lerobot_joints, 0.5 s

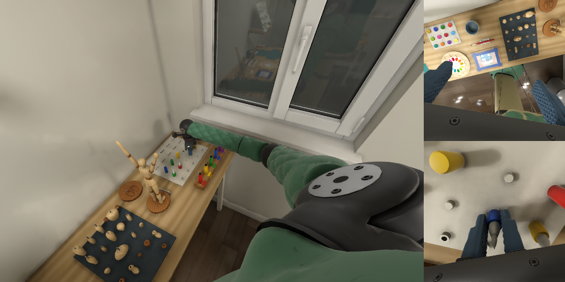R joints 36 38 -44 74 50 -84 -37, 832 -404 808, -1 0 -100, 85 -53 -1, 19. L joints 145 61 -114 120 123 -99 56, 563 310 1551, 0 0 -100, 0 -100 0, 110. Torso joints 889. Base. Head -37 43. Camera 130 -49 1652, 58 -43 -69, -60 -80 1
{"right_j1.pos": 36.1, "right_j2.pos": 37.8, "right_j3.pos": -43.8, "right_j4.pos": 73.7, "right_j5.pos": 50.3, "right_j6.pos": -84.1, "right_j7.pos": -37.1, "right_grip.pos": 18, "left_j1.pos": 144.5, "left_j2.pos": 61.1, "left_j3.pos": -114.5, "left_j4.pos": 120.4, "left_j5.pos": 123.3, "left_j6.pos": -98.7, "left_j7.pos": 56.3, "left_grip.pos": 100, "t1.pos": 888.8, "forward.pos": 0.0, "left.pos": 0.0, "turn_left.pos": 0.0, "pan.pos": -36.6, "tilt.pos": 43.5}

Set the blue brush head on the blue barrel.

{"right_j1.pos": 34.6, "right_j2.pos": 42.5, "right_j3.pos": -41.8, "right_j4.pos": 81.6, "right_j5.pos": 52.6, "right_j6.pos": -87.8, "right_j7.pos": -35.0, "right_grip.pos": 0, "left_j1.pos": 144.6, "left_j2.pos": 61.1, "left_j3.pos": -114.4, "left_j4.pos": 120.4, "left_j5.pos": 123.3, "left_j6.pos": -98.7, "left_j7.pos": 56.4, "left_grip.pos": 100, "t1.pos": 888.9, "forward.pos": 0.0, "left.pos": 0.0, "turn_left.pos": 0.0, "pan.pos": -36.6, "tilt.pos": 43.5}
